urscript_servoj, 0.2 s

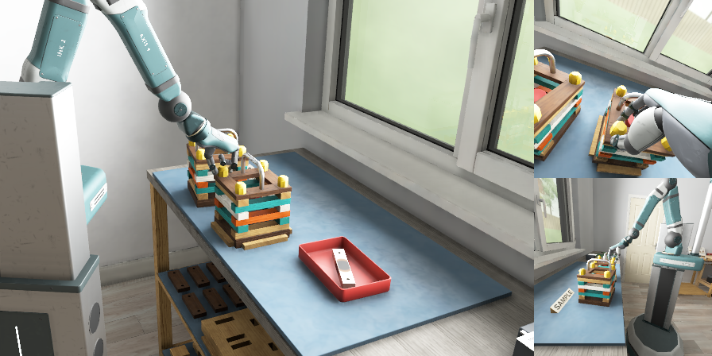R joints 58 12 143 -15 28, 312 -347 174, 30 5 -95, 18 -98 1, 11, tips 12 29 124, 19 66 126, 6 43 70. Torso joints 663. Base. Camera -1036 -507 714, 92 3 -38, 4 -100 3
servoj([1.0106, 0.2060, 2.4888, -0.2662, 0.4863])
rq_move(226)
set_thumb([0.012, 0.029, 0.124])
set_index([0.019, 0.066, 0.126])
set_middle([0.006, 0.043, 0.070])
set_torso([0.663])
set_base([0.000, 0.000, 0.0000])

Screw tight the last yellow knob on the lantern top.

servoj([0.9922, 0.2031, 2.4351, -0.1669, 0.2149])
rq_move(218)
set_thumb([0.015, 0.027, 0.124])
set_index([0.018, 0.067, 0.125])
set_base([0.000, 0.000, -0.0003])
